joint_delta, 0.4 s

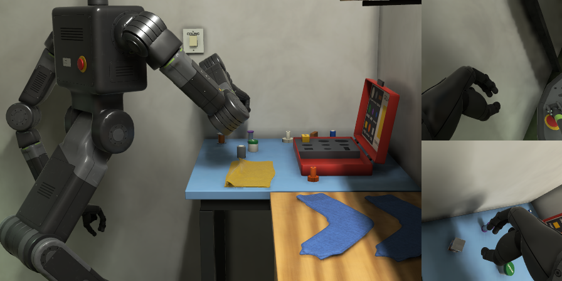R joints 40 21 -51 110 13 -96 55, 465 -72 888, 0 -1 -100, 100 -4 0, 37, tips 15 21 124, 24 73 125, 6 73 125, -10 40 66, -21 39 59. L joints -31 20 -37 58 -112 -47 152, 71 255 487, 28 5 -96, -95 -16 -28, 16, tips 15 -31 124, 23 -62 125, 7 -63 125, -10 -40 66, -21 -39 59. Torso joints 327. Base. Camera -880 -1613 1274, 61 76 -22, 78 -63 -2

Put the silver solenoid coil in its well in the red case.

R476474451498483551472500t500500500i500500500m500500500r500500500l499501499 L500500500500500500500501t500500501i500500499m500499500r500500500l500500500
